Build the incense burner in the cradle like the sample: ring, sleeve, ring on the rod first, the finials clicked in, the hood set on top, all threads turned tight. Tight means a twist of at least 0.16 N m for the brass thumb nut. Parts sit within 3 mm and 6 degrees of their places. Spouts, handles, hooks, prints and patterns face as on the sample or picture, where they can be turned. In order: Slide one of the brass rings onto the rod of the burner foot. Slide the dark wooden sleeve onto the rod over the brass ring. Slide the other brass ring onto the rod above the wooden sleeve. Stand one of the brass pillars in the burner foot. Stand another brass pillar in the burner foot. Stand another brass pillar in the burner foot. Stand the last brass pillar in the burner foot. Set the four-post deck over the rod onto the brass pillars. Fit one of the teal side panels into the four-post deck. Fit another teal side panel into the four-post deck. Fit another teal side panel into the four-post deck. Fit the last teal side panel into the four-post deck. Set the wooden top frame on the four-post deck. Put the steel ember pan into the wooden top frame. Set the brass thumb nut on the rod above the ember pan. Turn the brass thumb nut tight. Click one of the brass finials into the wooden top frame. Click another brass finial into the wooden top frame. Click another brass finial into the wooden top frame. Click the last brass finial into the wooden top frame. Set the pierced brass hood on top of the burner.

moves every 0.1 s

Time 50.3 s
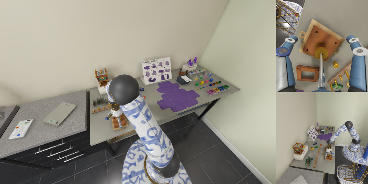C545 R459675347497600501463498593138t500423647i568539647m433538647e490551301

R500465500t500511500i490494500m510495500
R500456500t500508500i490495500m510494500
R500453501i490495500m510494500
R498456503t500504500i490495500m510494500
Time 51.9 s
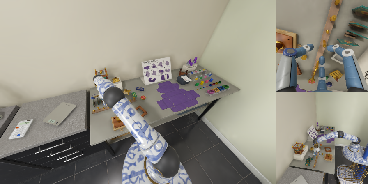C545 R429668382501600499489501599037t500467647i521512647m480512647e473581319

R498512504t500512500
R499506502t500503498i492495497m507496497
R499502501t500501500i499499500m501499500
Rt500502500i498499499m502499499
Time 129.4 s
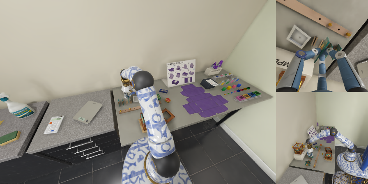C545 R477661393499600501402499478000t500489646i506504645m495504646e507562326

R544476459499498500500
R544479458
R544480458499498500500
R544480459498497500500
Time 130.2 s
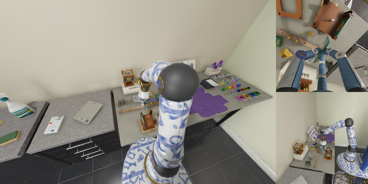C545 R513644360499600500404499473000t500489646i506504645m495504646e525538291

R535487466
R533495468
R531503472
R521510482
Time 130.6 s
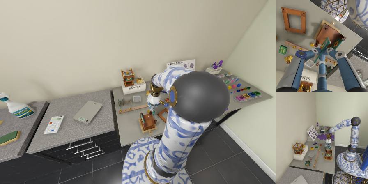C545 R527641347498600500404498472000t500489646i506504645m495504646e528535278

R509514492
R502512498
R501506499
hold
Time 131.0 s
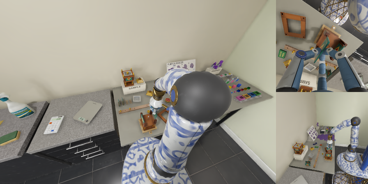C545 R530646344498600499404498472000t500489646i506504645m495504646e529535279

R500500500
hold
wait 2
R500501500500499499500
R499504501502499498500
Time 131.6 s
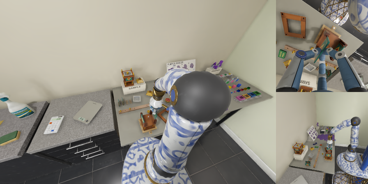C545 R530646344499600499404499471000t500489646i506504645m495504646e529535279

R499505501503499497500
R498505500504499497500
R499505499503499498500
R500504499503499499500
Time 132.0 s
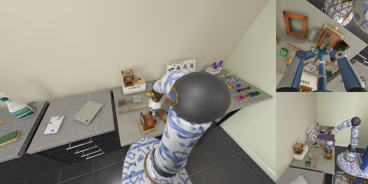C545 R529648344503600504405504470000t500489646i506504645m495504646e528535278

R501503500
R501503500501499501500
R501503500
R500502498499500500500
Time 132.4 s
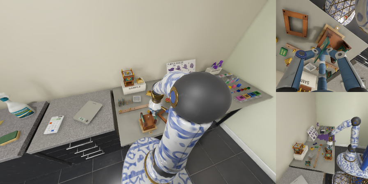C545 R530650344502600506405504469000t500489646i506504645m495504646e528535278

R500501499498501499500
R500502501497502499500
R500503502497501499500
R500503502497500499500
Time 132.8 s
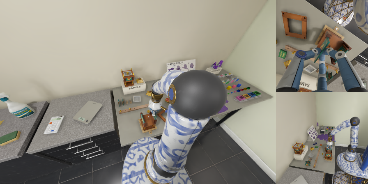C545 R530651344503600502405504470000t500489646i506504645m495504646e528535281

R499502501
hold
R500500500
hold
hold
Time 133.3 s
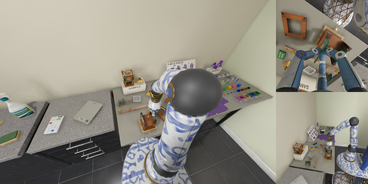C545 R530651345504600500405504470000t500489646i506504645m495504646e528535282

R500506500
R500513500
R500518500
R501520500
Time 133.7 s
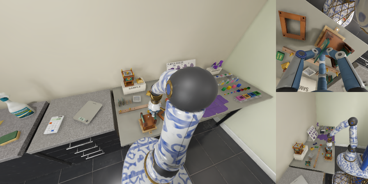C545 R530656345504600500405504470000t500489646i506504645m495504646e528536286

R501517500
R500511500
R500505500
hold
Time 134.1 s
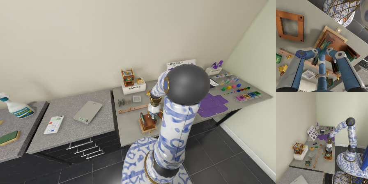C545 R530661345504600500405504470000t500489646i506504645m495504646e528537290

hold
R500500500t500513494i485491490m515491489
R500501500t500505497i493496496m507496496
Rt500499500i501500500m499500500
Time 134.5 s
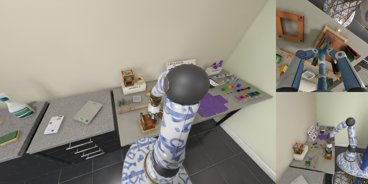C545 R530661345504600500405504470001t500489646i506504646m494504646e528537290

Ri501500500m499500500
Rt500498500i501501500m499501500
Rt500498500i502501500m498501500
R500499500t500498500
R500490500
R499479501i502500500m498500500
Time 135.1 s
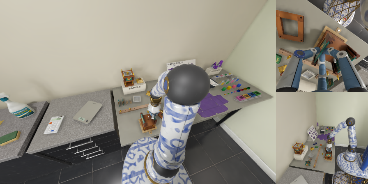C545 R530660345504600500405504470008t500485646i509506646m492506646e528537289

R493472506t500501500
R485471512t500501500i503501500m496502500
R476483520499500500500t500499500i503502500m496502500
R469496525t500499500i503502501
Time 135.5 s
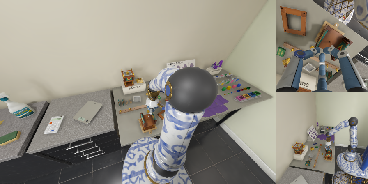C545 R524649349504600500405504470011t500486646i511507646m489507646e527536286

R465506529
R463510530500500501500
R460512533m499500500
R457514536
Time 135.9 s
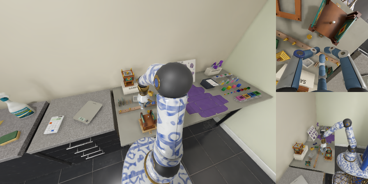C545 R508653362504600499405503470014t500485646i513508647m487508646e522541300

R454515537501501502500
R454516537
R454515537
R454515537501500502500
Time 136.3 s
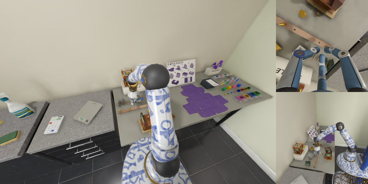C545 R489659377503600499404502471014t500485646i513508647m487508646e514551315

R454515537
R455515537
R460513533501500501500
R466512528
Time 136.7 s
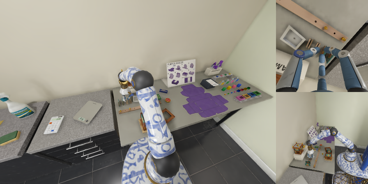C545 R471665392501600499404501471014t500485646i513508647m487508646e504565328

R472512524
R476514520501500501500
R484515514
R493514507
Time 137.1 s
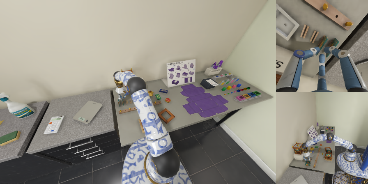C545 R460671400501600499404500471014t500485646i513508647m487508646e498578334

R498510503
R500505501
R500502500
hold
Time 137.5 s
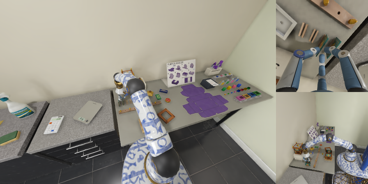C545 R460674400500600500404500471014t500485646i513508647m487508646e497580335

hold
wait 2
R500507500
R499514500501501500500t500502500i498498500m502499500
R499518500t500505500i496497500m504498500
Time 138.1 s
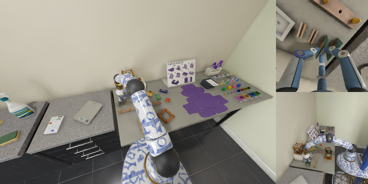C545 R459678400500600500404500472013t500486646i512507647m487507646e497581336

R500515499e496506501
R501509499t500505500i495498500m504498500e497503500
Rt500499500i499500500m504498500e498501500
R500501500i501500500m504497500
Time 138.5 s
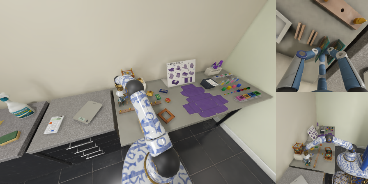C545 R460681400500600501404500472006t500488647i509506647m491506647e495583336

Rm505497500
Rm505496500
Rt500505498i494496497m504497497
R500498500t500511495i487492492m511493491
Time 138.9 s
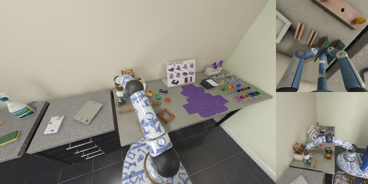C545 R460681400500600500404500472003t500487647i508505646m494504647e495583336

R500490500t500517491i480489487m517489485
R502479498500501501500i481489487m518489485
R509466490499505500500m517489487
R517458482499509500500
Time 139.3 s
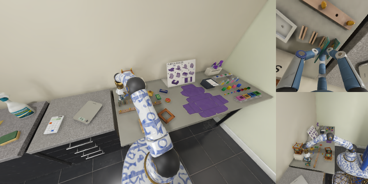C545 R462671398500600500403500476000t500489646i506504645m495504645e497577333

R526459472500515500500
R533466464500520500500
R538473459499525499500
R540477458498528499500
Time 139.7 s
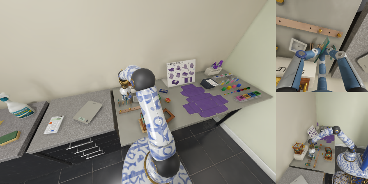C545 R476658383500600501400500506000t500489646i506504645m495504645e505557320

R539480458498531499500
R538483459498534499500
R537484459498536499500
R537484460498536499500
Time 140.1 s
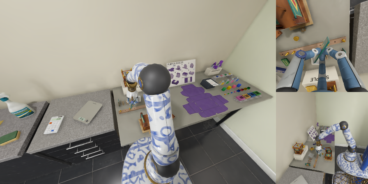C545 R491651366500600499414500552000t500489646i506504645m495504645e512544304

R538483460499536499500
R538482459499534499500
R537483458498530499500
R537484459498526499500
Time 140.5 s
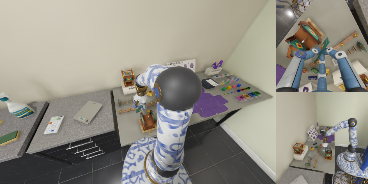C545 R507644349499600499446501584000t500489646i506504645m495504645e521536286

R535486463498521499500
R532489466499516499500
R529497468499513499500
R527505470499511499500
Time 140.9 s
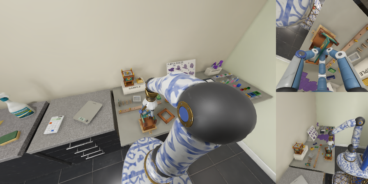C545 R520641336499600499467501594000t500489646i506504645m495504645e530534270

R518511481499507499500
R508514492499504499500
R502512499
R500506500t500515492
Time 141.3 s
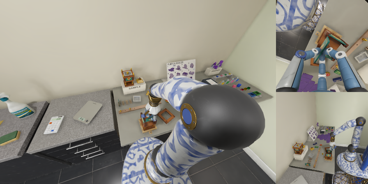C545 R523646332500600498472502596000t500489646i506504645m495504645e531534268

hold
hold
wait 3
R500501500
R500503501499499499500
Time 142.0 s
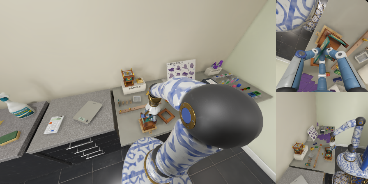C545 R523646332500600498472502596000t500489646i506504645m495504645e530534269

R500505502499499498500
R500506502499499498500
R500505501500500498500
R500503500
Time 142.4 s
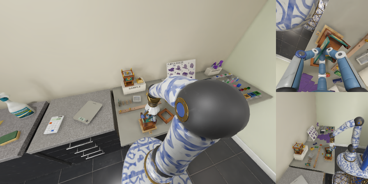C545 R523648332503600497471504596000t500489646i506504645m495504645e529534272

R500503499500499499500
R500503499500498499500
R499502499
R498501499500500501500
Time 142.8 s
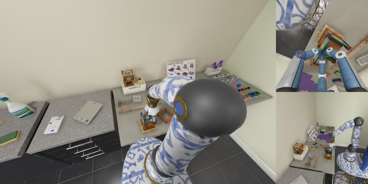C545 R523649332504600497469504595000t500489646i506504645m495504645e529534272

R500502500499502503500
R502503501499502503500
R502503501499501503500
R501503500499500503500
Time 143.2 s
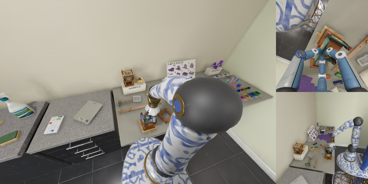C545 R523650332500600495471504596000t500489646i506504645m495504645e529534274

hold
hold
hold
R500507500500499500500
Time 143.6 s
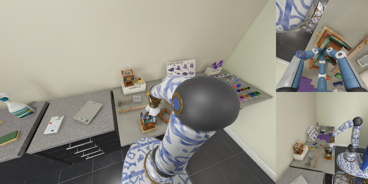C545 R523651332499600495471504596000t500489646i506504645m495504645e528534274

R500515500
R501519500
R501519500501500500500
R500515500
